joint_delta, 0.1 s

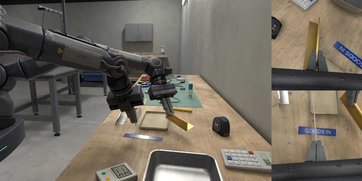R joints -20 69 27 58 -36 47 -43, 588 192 91, 21 42 -88, 98 -2 22, 0. L joints 20 64 0 34 22 69 90, 715 320 76, 35 -54 -77, -86 -50 -4, 3. Torso joints 533. Camera 696 -482 343, -14 97 -22, 99 15 0

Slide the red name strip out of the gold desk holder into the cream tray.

R431554457426460451534499 L498544495453503430505497
